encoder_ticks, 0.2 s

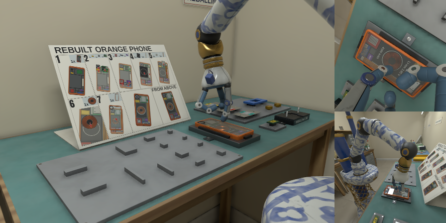R joints -4 42 -11 79 2 73 -20, 541 -46 49, -26 -7 -96, 93 24 -27, 11, tips 0 -2 148, 16 10 108, -17 10 108. Torso joints 431. Camera -64 429 265, 87 -42 -26, -43 -90 0
2003,2531,1925,2952,2069,2884,1817,11,0,-2,148,16,10,108,-17,10,108,431

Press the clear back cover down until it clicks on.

2002,2494,1924,2957,2067,2900,1817,10,0,0,147,16,10,108,-17,10,108,432
